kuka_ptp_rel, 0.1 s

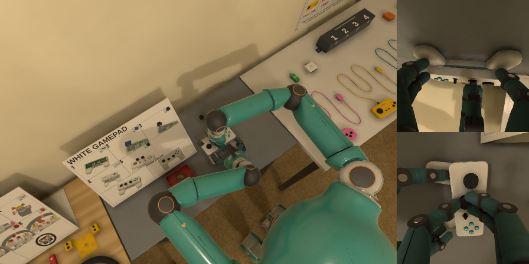R joints 112 46 -63 95 88 -100 81, 522 -50 57, 2 -1 -100, 99 -13 2, 7, tips 0 -12 145, 12 11 146, -12 14 146. L joints 129 36 -95 125 -134 82 -155, 480 -63 34, 67 -20 -72, 22 97 -6, 101, tips 0 59 146, 12 -58 146, -12 -59 146. Torso joints 327. Base. Camera 269 168 995, 34 -19 -92, -66 -74 -9

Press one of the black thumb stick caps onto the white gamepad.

R: PTP_REL {A1 -0.09, A2 0.02, A3 -0.03, A4 0.04, A5 -0.07, A6 0.07, A7 -0.01}
R: GRIP(0.0)
R: SET_thumb({thumb_x 0.0, thumb_y -11.0, thumb_z 6.0})
R: SET_index({index_x 0.0, index_y 8.0, index_z 4.0})
R: SET_middle({middle_x 0.0, middle_y 8.9, middle_z 5.0})
L: GRIP(104.4)
L: SET_index({index_x 0.0, index_y -1.9, index_z 0.5})
